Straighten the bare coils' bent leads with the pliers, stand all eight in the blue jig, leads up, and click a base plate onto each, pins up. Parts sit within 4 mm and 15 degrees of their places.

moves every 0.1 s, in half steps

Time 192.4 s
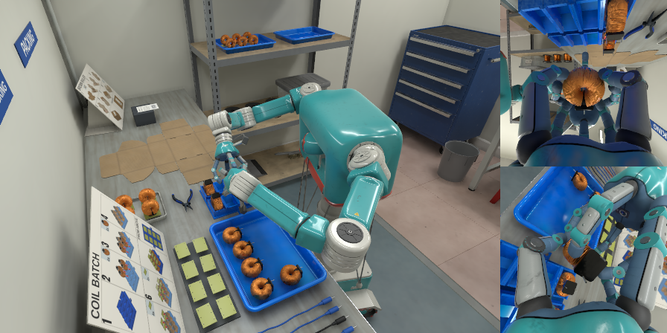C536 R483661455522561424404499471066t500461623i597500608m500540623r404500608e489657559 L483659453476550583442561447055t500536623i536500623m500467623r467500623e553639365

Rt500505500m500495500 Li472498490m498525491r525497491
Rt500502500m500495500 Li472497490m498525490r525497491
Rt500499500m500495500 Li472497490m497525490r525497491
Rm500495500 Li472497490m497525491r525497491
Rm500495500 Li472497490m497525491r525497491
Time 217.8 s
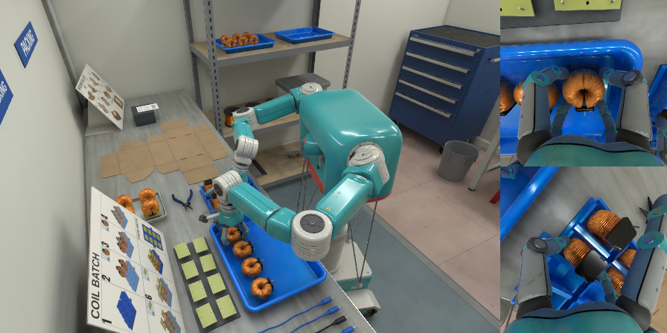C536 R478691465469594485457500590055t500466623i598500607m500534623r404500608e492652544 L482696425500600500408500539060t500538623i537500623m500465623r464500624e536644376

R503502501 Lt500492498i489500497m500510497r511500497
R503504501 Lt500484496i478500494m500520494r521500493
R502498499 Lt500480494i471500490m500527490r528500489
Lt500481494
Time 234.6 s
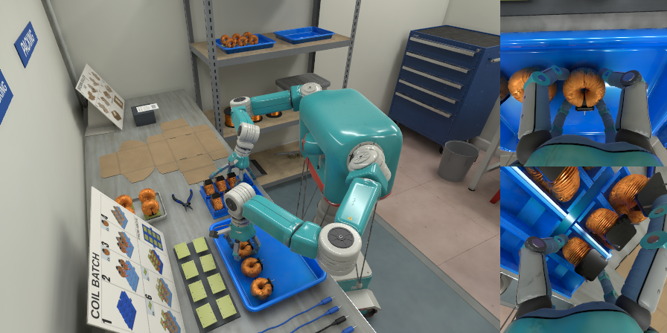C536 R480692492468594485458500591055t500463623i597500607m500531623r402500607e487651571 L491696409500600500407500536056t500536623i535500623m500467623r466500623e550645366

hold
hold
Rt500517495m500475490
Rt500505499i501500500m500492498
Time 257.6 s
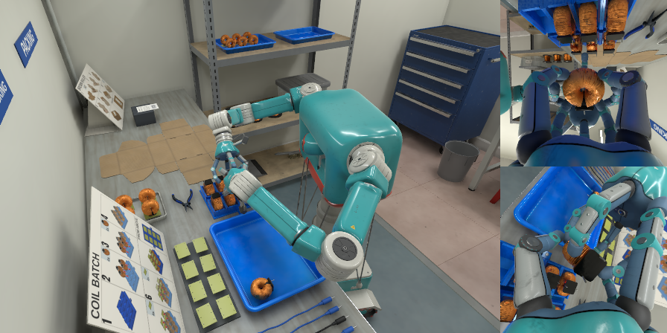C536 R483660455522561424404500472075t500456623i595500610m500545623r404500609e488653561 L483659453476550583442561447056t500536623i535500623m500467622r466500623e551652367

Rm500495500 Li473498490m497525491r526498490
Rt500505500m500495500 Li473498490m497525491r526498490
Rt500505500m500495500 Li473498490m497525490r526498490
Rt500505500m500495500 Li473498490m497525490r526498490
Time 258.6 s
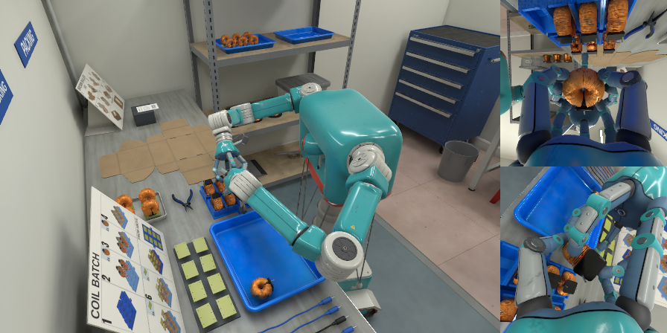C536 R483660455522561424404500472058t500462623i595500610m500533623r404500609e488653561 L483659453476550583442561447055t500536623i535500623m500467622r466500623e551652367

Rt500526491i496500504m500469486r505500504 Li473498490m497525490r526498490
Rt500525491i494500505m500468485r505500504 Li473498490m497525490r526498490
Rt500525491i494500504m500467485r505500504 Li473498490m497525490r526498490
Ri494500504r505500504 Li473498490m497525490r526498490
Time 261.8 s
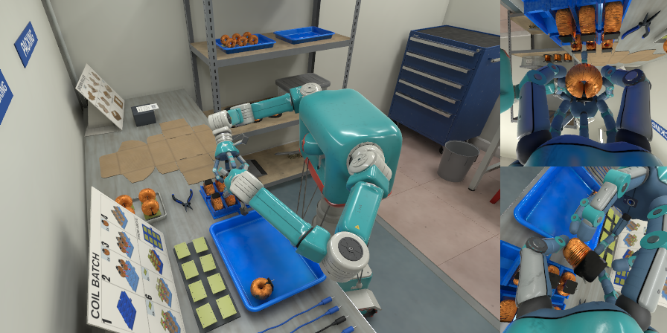C536 R483661455522561424404500472055t500464623i595500608m500533623r403500607e488653561 L484656448477550583441561447068t500541623i541500623m500460622r460500623e554651365

R500508532504512498500 L525490417480526509500
R502510549509526495500 L526504410473536513500m500499501
R511504553515540494500 L526518415468542516500
R517500555518548492500 L525524417463546516500
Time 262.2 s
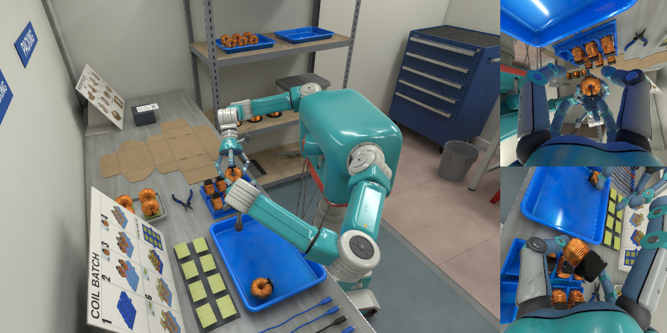C536 R484663465507567426400504495055t500464623i595500608m500533623r403500607e487653571 L490659429492566575422543454069t500541623i541500623m500459623r460500623e558647363

R517500555519552489500 L523526418463546516500
R517500555519552489500 L523528418463546516500
R518500554519552489500e498474522 L525528417464546518500
R518500554519552489500e499476510 L526526419464546518500
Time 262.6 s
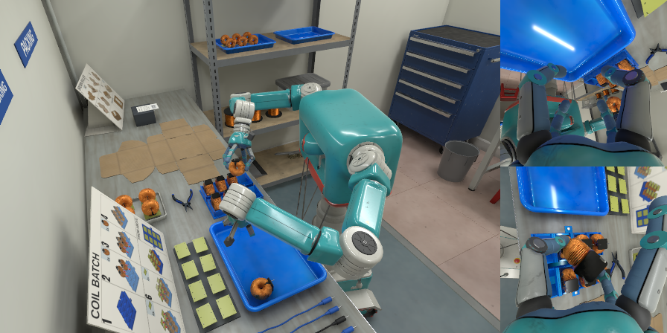C536 R486665477485577438406510534055t500464623i595500608m500533623r403500607e486647578 L495666411505583555406522475069t500541623i541500623m500458623r460500623e559643362

R517502555520552491500e497474504 L524528420464546518500
R517502555520552491500 L524528420463546516500
R516500553519554489500 L526528419463546516500
R515502551519552489500 L527526421464546518500
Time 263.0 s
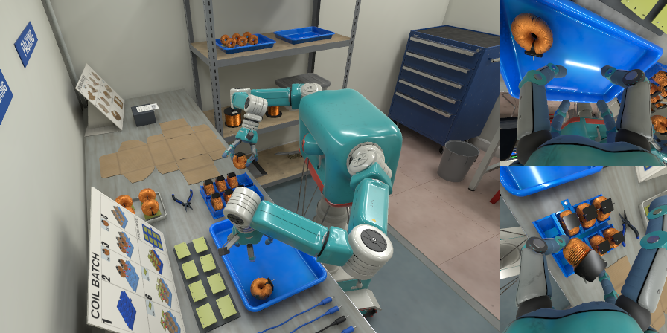C536 R489666490470586459427508568055t500464623i595500608m500533623r403500607e486641578 L500673393508596528400507505069t500541623i541500623m500458623r460500623e563640361

R514506547519550489500 L527528421464544518500
R513516536518546492500 L523524430468540516500
R509522520515538494500e499484478 L520520441473534513500
R505524509511528494500e499484482 L515514457480526509500
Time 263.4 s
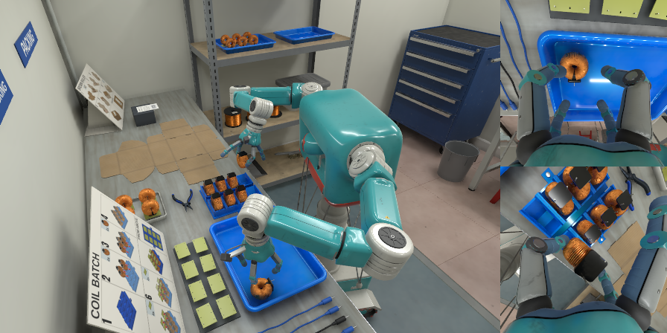C536 R490671496466592480452502588055t500464623i595500608m500533623r403500607e485637574 L504678378502600504405501531069t500541623i541500623m500458623r459500623e572637358

R502518504507518496500e499486487 L511508471487518505500
R503510501504508498500e500494491 L506504485493510504500
Re501494497
R503496501
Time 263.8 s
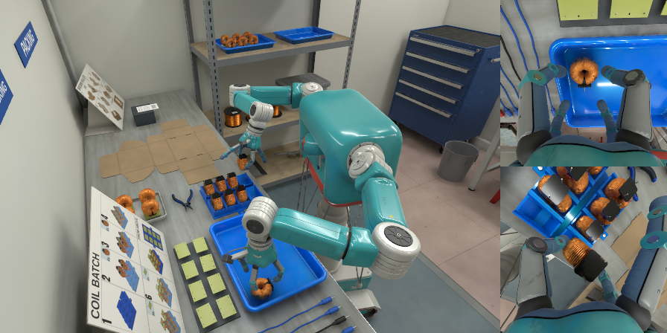C536 R491673497466593484457500590055t500464623i595500608m500533623r403500607e485635573 L505679375500600500407500537069t500541623i541500623m500458623r459500623e575636358

hold
hold
hold
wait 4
R500494500
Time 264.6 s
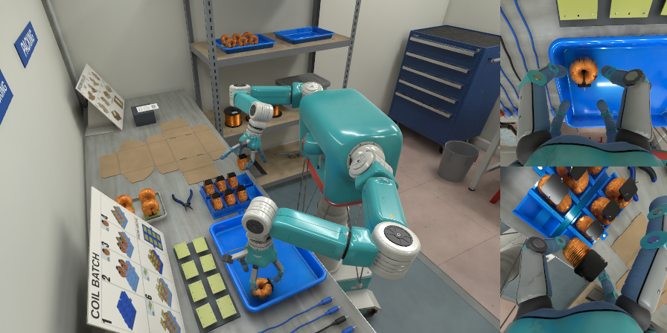C536 R490673497466593484457500590055t500464623i595500608m500533623r403500607e485635573 L505680375500600500407500536069t500541623i541500623m500458623r459500623e575635358

hold
R503494501
hold
hold
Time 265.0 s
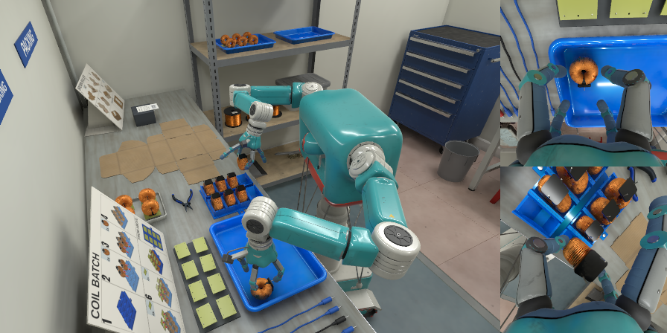C536 R490673497466593484457500590055t500464623i595500608m500533623r403500607e485635573 L505680375500600500407500536069t500541623i541500623m500458623r459500623e575635358

R503508501500502500500 L503508501
R503526501 L504526500500498500500
R504544500 L504542500
R505554502 L503550501
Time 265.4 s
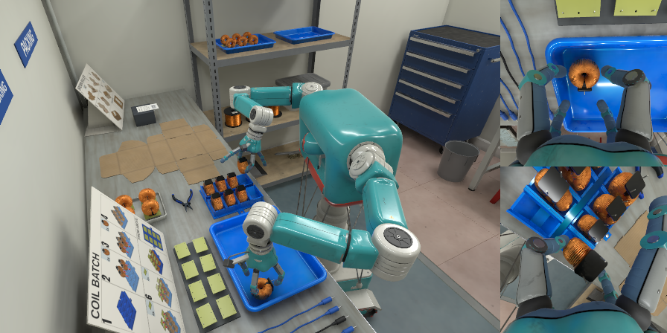C536 R491679497466593484458500591055t500464623i595500608m500533623r403500607e485639573 L505685375500600500407500536069t500541623i541500623m500458623r459500623e576637358

R504552503 L503548501
R503544501 L504540503
R503530501 L503528501
R503518501 L503520501
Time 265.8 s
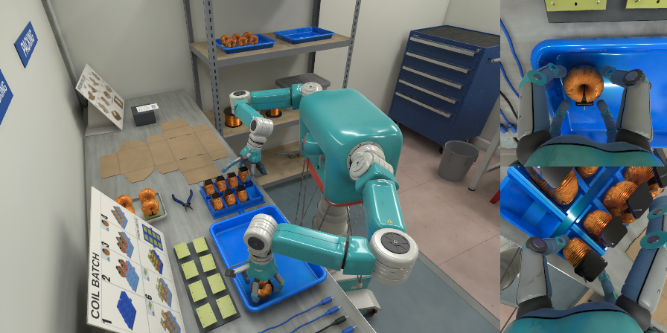C536 R491689497466593484458500591055t500464623i595500608m500533623r403500607e486645574 L505694375500600500407500536069t500541623i541500623m500458623r459500623e576641358

R503506501
R503500501501500502500 L500500500
hold
hold
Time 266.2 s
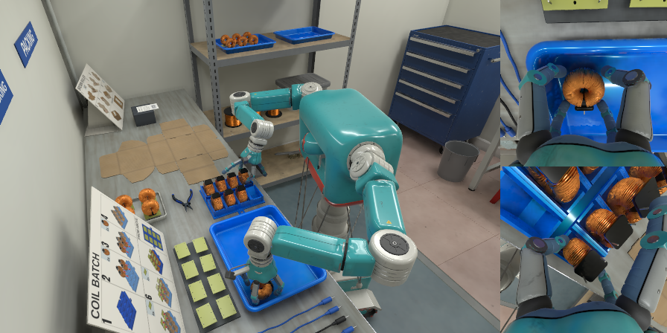C536 R491691497466593484458500591055t500464623i595500608m500533623r403500607e486646574 L505696375500600500407500536069t500541623i541500623m500458623r459500623e576641358

Lt500498500i498500500m500502500r501500500
R503496501 Lt500495500i495500500m500505500r505500500
R502500499
R502502499 L503498501t500495500i495500500m500505500r505500500
R501502502 Lt500501500i500500501m500505500r505500500
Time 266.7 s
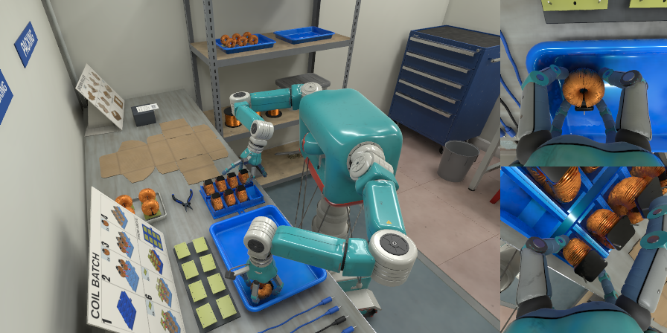C536 R491692497466593484458500591055t500464623i595500608m500533623r403500607e486646573 L505696375500600500407500536061t500537623i537500623m500463623r464500623e576641358

R501500502 Lt500501500m500506500r505500500
R503500501 Lt500498500i497500500m500503500r502500500
R503502501 Lt500489498i485500496m500513496r512500497
R503504501 Lt500482495i475500492m500522492r522500493
R502498499 Lt500480493i471500489m500527488r527500489
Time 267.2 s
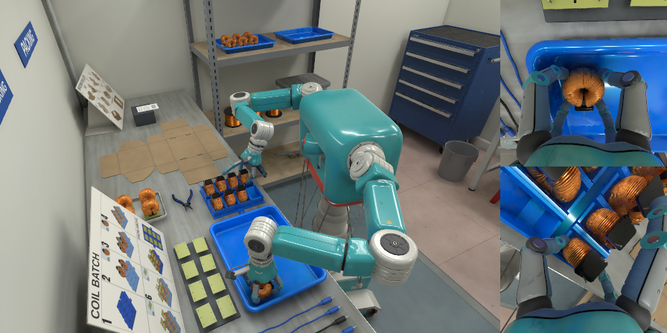C536 R491692497465592484458500591055t500465623i595500608m500533623r403500607e486647574 L506696375500600500407500536056t500536623i536500623m500466623r466500623e576641358

Li472500490m500526490r526500490
Lm500526490
R501498502 Lt500481494
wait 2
Rt500517495i502500498m500476491
Rt500505499i501500500m500492499r499500500
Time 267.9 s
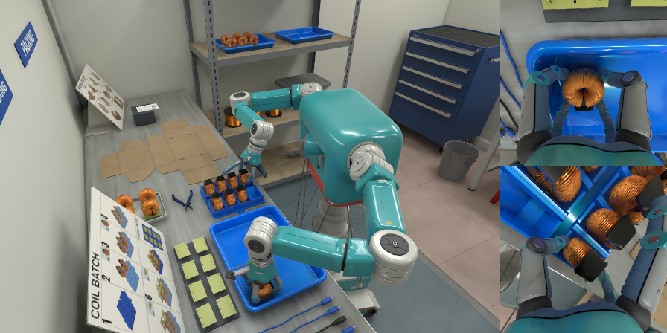C536 R491692497466593484458500591055t500464623i595500609m500533623r403500607e486646574 L505696375500600500407500536055t500536623i536500623m500467623r467500623e576641358

Rt500499500i501500500m500501500r501500500
Rt500498500i499500501m500502500r501500501
Rt500498500i499500500m500504500
Rt500496500m500505500
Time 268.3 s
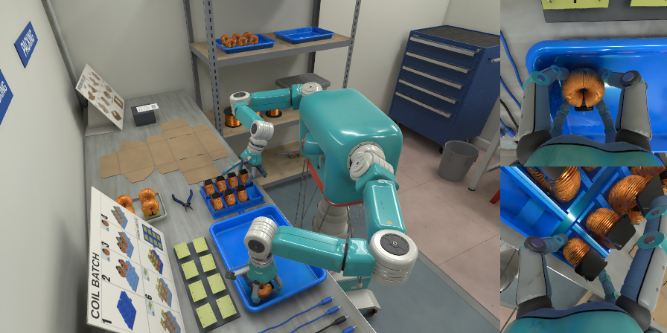C536 R491692497466593484458500591060t500462623i595500609m500535623r403500607e486646574 L505696375500600500407500536055t500536623i536500623m500467623r467500623e576641358

Rt500492500i501500500m500511500
Rt500495500m500513500
Rm500509500r501500501
Rm500502500
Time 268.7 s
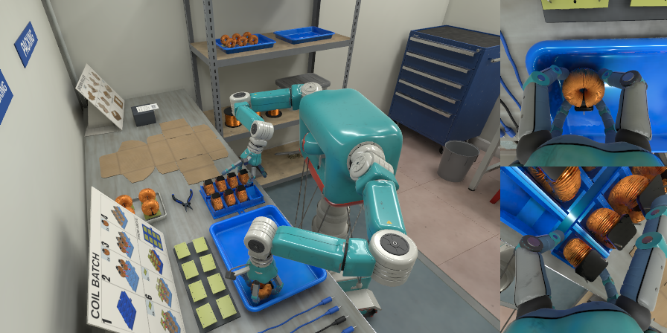C536 R491692497466593484458500591077t500456623i597500608m500546623r403500608e486646574 L505696375500600500407500536055t500536623i536500623m500467623r467500623e576641358

L501490502
L501470502
R503490501 L499444503500498500500
R503470501m500499500 L497420515505492497500
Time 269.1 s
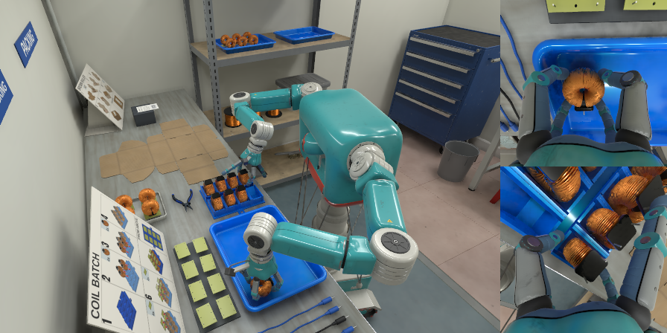C536 R491692497466593484458500591076t500456623i596500608m500546623r404500608e486646574 L505691375500600500406500535055t500536623i536500623m500467623r467500623e576639358

R502448499498498501500 L492412532513484495500
R497428490494488501500 L484432557522474490500
R493418483490476503500 L476456577529464486500
R485430476488462507500 L475472587532458484500
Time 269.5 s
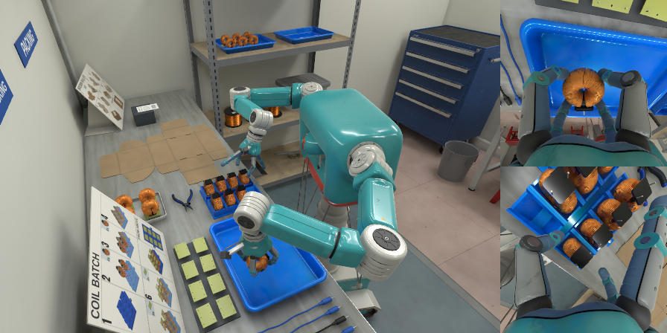C536 R490678495466591478450503587076t500456623i596500609m500545623r404500608e485639575 L502677387506599516402503518055t500536623i536500623m500467623r467500623e568639359

R481446469484454509500 L475472587534456483500
R480456468480450509500 L477472586534458483500i473499490m499526490r525499490
R480458468480450509500 L475472587533458486500i473499490m499526490r525499490
R479456466480450509500 L475474587533456486500i473499490m499526490r525499490
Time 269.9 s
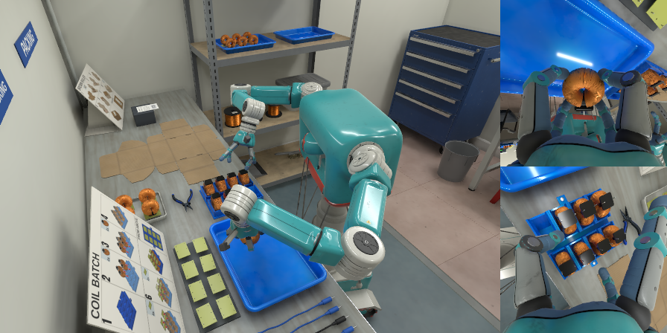C536 R486668488473585455423508563076t500456623i596500609m500545623r404500608e486638581 L496672406508590542402514488055t500536623i536500623m500467623r467500623e559644362

R481454465481448511500 L477474586533456486500i473499490m499526490r525499490
R479456466481448511500 L477474586534458483500i473499490m499526490r525499490
R479458466480450509500 L478472588534458483500i473499490m499526490r525499490
R479458466480450509500 L477472586533458486500i473498490m499526490r525498490
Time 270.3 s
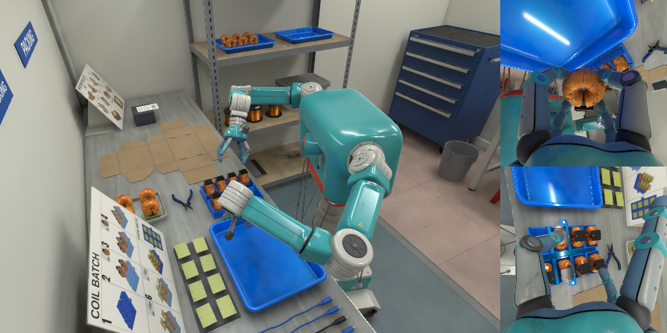C536 R481659479489576436405510528076t500456623i596500609m500545623r404500608e486640582 L491667426501576565412532464055t500536623i536500623m500467623r467500622e554648365

R481458465481450511500 L478474585533458486500i473498490m499526490r525498490
R487464464482450510500 L480474584533458486500i473498490m499525490r525498490
R494472464482454510500 L481476581531460485500i473498490m499525490r525498490
R503484469484460509500 L483480569527466487500i473498490m499525490r525498490
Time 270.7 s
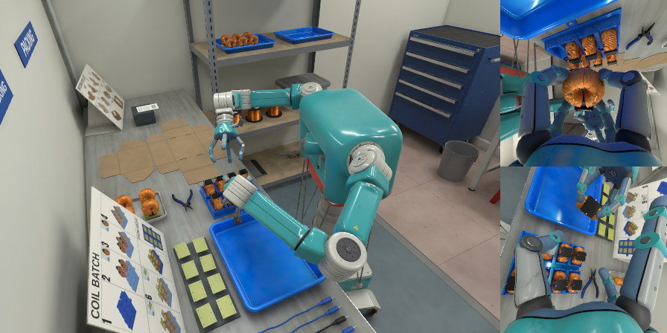C536 R479652471510566426400505492076t500456623i596500609m500545623r404500608e486643577 L485662444486559579430551450055t500536623i536500623m500467623r467500622e552652366

R511494474488468507500 L487482555522474490500i473498490m499525490r525498490
R512498480493478504500 L492486539515482494500i473498490m499525490r525498490
R507496487495486503500 L497488524510488497500i473498490m499525490r525498490
R504496495 L501492511i473498490m499525490r525498490
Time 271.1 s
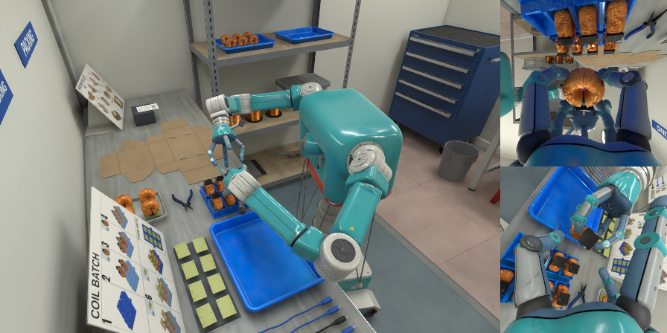C536 R480651467521562424404501473076t500456623i596500609m500545623r404500608e486646571 L483659453477550583441561447055t500536623i536500623m500467623r467500622e551654367

Li473498490m499525490r525498490
Li473498490m499525490r525498490
Li473498490m499525490r525498490
Li473498490m499525490r525498490
Li473498490m499525490r525498490
Li473498490m499525490r525498490
Li473498490m499525490r525498490
Li473498490m498525490r525498490
Li473498490m498525490r525498490
Li473498490m498525490r525498490
Li473498490m498525490r525498490
R503498501 Li473498490m498525490r525498490
Li473498490m498525490r525498490
Li473498490m498525490r525498490
Li473497490m498525490r525498490
Li473497490m498525490r525498490
R502498499 Li473497490m498525490r525497490
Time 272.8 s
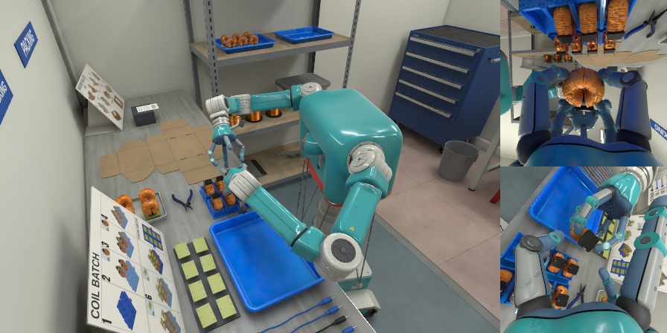C536 R480651467522561424404500473076t500456623i596500609m500545623r404500608e486646571 L483659453477550583441561447055t500536623i536500623m500467623r467500622e551654367

R505506488 Li473497490m498525490r525497490
R511520471501500502500 Li473497490m498525490r525497490
R516528459 Lt500480493i473497490m498525491r525497490
R516532455499500503500 Li473497490m498525491r525497490
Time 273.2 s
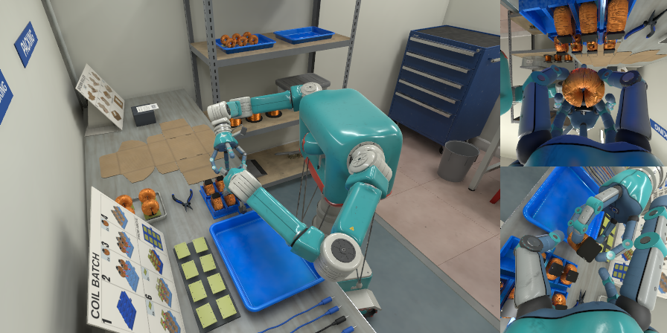C536 R482656460521562424404500473076t500456623i596500609m500545623r404500608e486648567 L483659453477550583441561447055t500536623i536500623m500467623r467500622e551654367

R513528461 Li473497490m498525490r525497490
R509520475 Li473497490m498525490r525497490
R506508485 Li473497490m498525491r525497490
Li473497490m498525491r525497490
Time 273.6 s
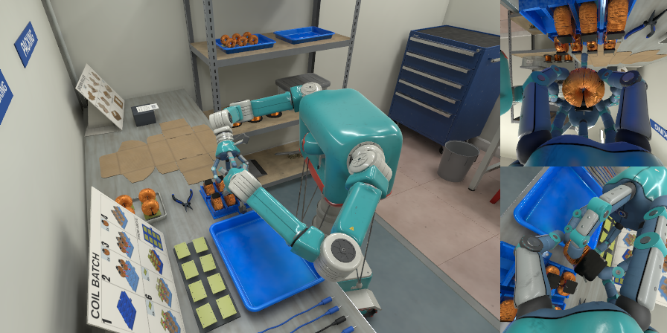C536 R484660455521562424404499473076t500456623i596500609m500545623r404500608e487650563 L483659453477550583441561447055t500536623i536500623m500467623r467500622e551654367

Li473497490m498525491r525497490
Li473497490m498525491r525497490
Rt500501500m500499500 Li473497490m498525491r525497490
R503498501t500505500m500495500 Li473497490m498525491r525497490
Li473497490m498525491r525497490
Rt500505500m500495500 Li473497490m498525491r525497490
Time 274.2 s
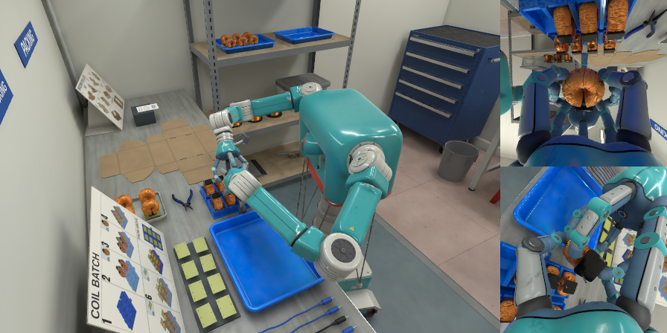C536 R484660455521562424404499473069t500459623i596500609m500542623r404500608e487650562 L483659453477550583441561447055t500536623i536500623m500467623r467500622e551654367

Rt500505500m500495500 Li473497490m498525491r525497490
Rt500505500m500495500 Li473497490m498525491r525497490
Rt500505500m500495500 Li473497490m498525491r525497490
Rt500499500m500495500 Li473497491m498525491r525497490
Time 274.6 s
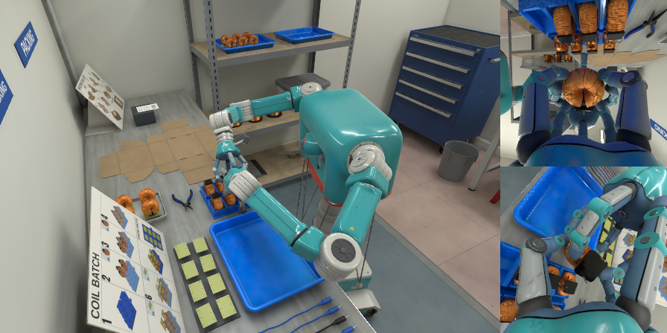C536 R484660455521562424404499473060t500463623i596500609m500537623r404500608e487650562 L483659453477550583441561447055t500536623i536500623m500467623r467500622e551654367

Rt500499500m500495500 Li473497491m498525491r525497490
Rt500506499m500493499 Li473497491m498525491r525497490
Rt500517495i497500502m500481494r503500503 Li473497491m498525491r525497490
Rt500525491i495500504m500470487r505500504 Li473497491m498525491r525497490
Rt500525491i495500504m500468486r505500504 Li473497491m498525491r525497490
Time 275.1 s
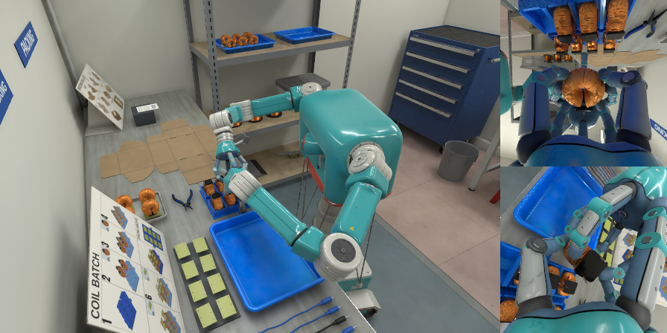C536 R484660455521562424404499473056t500465623i594500610m500534623r406500610e487650562 L483659453477550584441561447055t500536623i536500623m500467623r467500622e551654367

Rt500525491i495500504m500468486r505500504 Li473497491m498525491r525497490
Ri495500504r505500504 Li473497491m498525491r525497490
R501496502i495500504r505500504 Li473496491m498525491r525497490
Ri495500504r506500504 Li473496491m498525491r525497490
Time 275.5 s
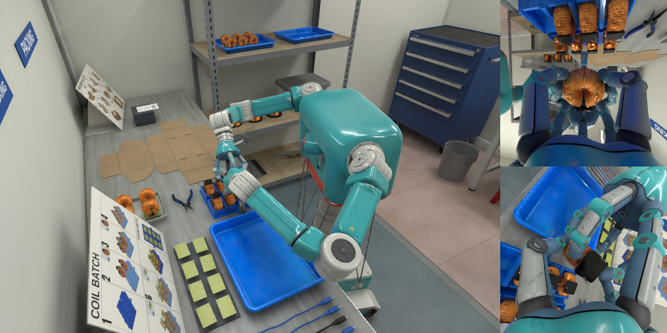C536 R484660455521561424404499473055t500465623i591500613m500534623r412500615e487650563 L483659453477550584441561447055t500536623i536500623m500467623r467500622e551654367

Ri497500502r503500502 Li473496491m498526491r526497490
Ri505500495r492500494 Li473496491m498526491r526496490
Ri505500495r491500493 Li473496491m498526491r526496490
Ri507500494 Li473496491m498526491r526496490
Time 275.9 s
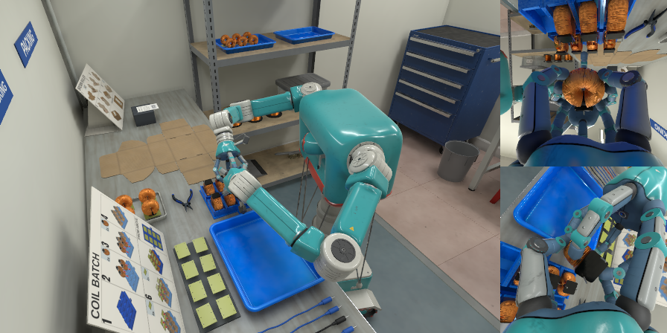C536 R484660455521561424404499473055t500465623i593500611m500534623r409500613e487650563 L483659453477550584441561447055t500536623i536500623m500467623r467500622e551654367

Ri506500495r495500495 Li473496491m498526491r526496490
Rr495500495 Li473496491m498526491r526496490
Li473496490m498526490r526496489
Li473496491m498526490r526496490
